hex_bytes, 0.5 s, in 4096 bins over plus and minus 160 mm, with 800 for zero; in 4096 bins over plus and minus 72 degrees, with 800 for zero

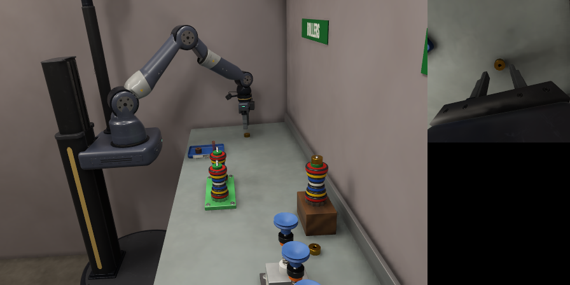R 113 519 1551, 0 100 0, 21 0 98, 46. Base. Camera 580, -3 36 93, 100 9 0

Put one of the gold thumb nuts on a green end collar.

7F5807A0E7F17F9800CBE800800800
